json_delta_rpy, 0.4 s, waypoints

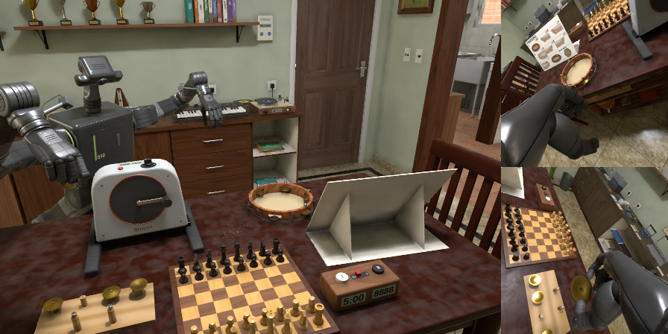R 579 -473 1111, 0 1 -100, 100 0 0, 24, tips 16 18 108, 17 71 108, 6 43 69, -10 41 61, -21 40 56. L 343 379 1012, 1 0 -100, -91 42 0, 52, tips 15 -14 124, 21 -80 126, 4 -80 125, -13 -81 122, -28 -83 109. Base. Camera 1287 -891 1450, -46 80 -38, 87 49 -2

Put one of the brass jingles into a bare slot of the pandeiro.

{"right": {"position": {"x": 0.6, "y": 2.1, "z": 0.6}, "rotation": {"roll": -0.2, "pitch": 0.1, "yaw": 0.0}, "grip": 0.09, "thumb": {"thumb_x": -0.1, "thumb_y": 2.5, "thumb_z": -1.3}, "index": {"index_x": 0.6, "index_y": -5.4, "index_z": -1.9}, "middle": {"middle_x": 0.0, "middle_y": 0.0, "middle_z": 0.6}, "ring": {"ring_x": -0.1, "ring_y": 0.1, "ring_z": 0.2}, "little": {"little_x": -0.4, "little_y": -0.2, "little_z": -0.2}}, "left": {"position": {"x": 0.5, "y": 1.9, "z": -1.0}, "rotation": {"roll": -0.1, "pitch": 0.1, "yaw": 0.0}, "thumb": {"thumb_x": 0.1, "thumb_y": 0.2, "thumb_z": 0.0}, "index": {"index_x": 0.0, "index_y": -0.2, "index_z": 0.0}, "ring": {"ring_x": 0.0, "ring_y": -0.2, "ring_z": 0.0}, "little": {"little_x": 0.1, "little_y": -0.2, "little_z": 0.0}}, "base": {"forward": 15.4, "left": 55.6, "turn_left": -2.4}}
